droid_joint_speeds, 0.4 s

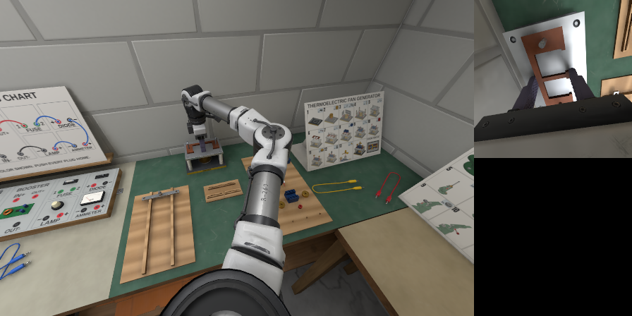R joints 30 97 -92 69 -83 91 -59, 870 49 98, 0 0 -100, -99 -13 0, 55. Torso joints 659. Base. Camera 252 -13 589, 72 -11 -69, -15 -99 0

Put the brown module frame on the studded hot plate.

[0.00, 0.00, 0.00, 0.00, 0.00, 0.00, 0.00, 0.40, 0.000, 0.000, 0.000, 0.000]
